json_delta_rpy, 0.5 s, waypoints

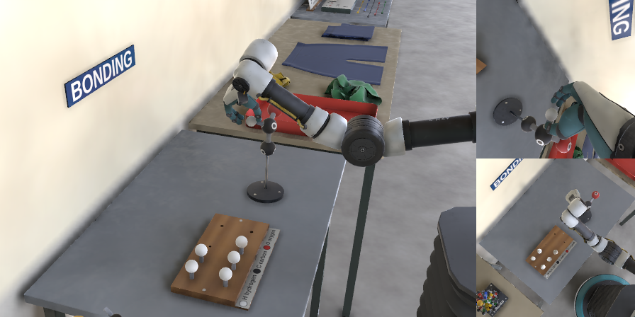R 640 -354 248, -33 -40 -86, 93 -28 -23, 41, tips 15 19 125, 24 75 126, 6 75 126, -10 41 63, -22 39 58. Base. Camera 431 910 823, 16 -86 -48, -98 -19 2

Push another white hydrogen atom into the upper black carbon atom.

{"arm": {"position": {"x": 53.0, "y": 58.5, "z": -5.9}, "rotation": {"roll": 11.2, "pitch": -5.7, "yaw": 9.0}, "grip": 0.42, "thumb": {"thumb_x": 0.0, "thumb_y": 1.2, "thumb_z": 0.0}, "index": {"index_x": 0.1, "index_y": -0.2, "index_z": 0.0}, "middle": {"middle_x": 0.0, "middle_y": -0.9, "middle_z": 0.0}, "ring": {"ring_x": 0.0, "ring_y": -1.2, "ring_z": 2.4}, "little": {"little_x": 0.9, "little_y": -0.4, "little_z": 2.0}}, "base": {"forward": -0.1, "left": -0.1, "turn_left": 0.0}}
